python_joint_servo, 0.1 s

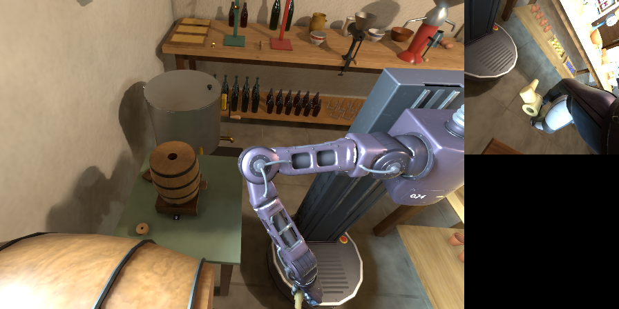R joints 13 90 -57 122 75 -29 -54, 298 -315 69, 19 -28 -94, 17 95 -24, 11, tips 13 22 104, 13 53 105, 5 38 52, -9 35 47, -18 35 43. Torso joints 657. Base. Camera 435 -561 841, -67 5 -74, 2 100 5
arm.servo_j([0.225, 1.576, -0.995, 2.128, 1.308, -0.504, -0.950])
arm.gripper.move(0.011)
arm.move_thumb(0.013, 0.022, 0.104)
arm.move_index(0.013, 0.053, 0.105)
arm.move_middle(0.005, 0.038, 0.052)
arm.move_ring(-0.009, 0.035, 0.047)
arm.move_little(-0.018, 0.035, 0.043)
torso.move(0.657)
base.move(0.000, 0.000, 0.000)

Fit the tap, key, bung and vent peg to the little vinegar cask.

arm.servo_j([0.212, 1.612, -1.008, 2.157, 1.245, -0.507, -0.864])
arm.gripper.move(0.000)
arm.move_thumb(0.015, 0.041, 0.099)
arm.move_index(0.016, 0.034, 0.098)
arm.move_little(-0.018, 0.036, 0.042)
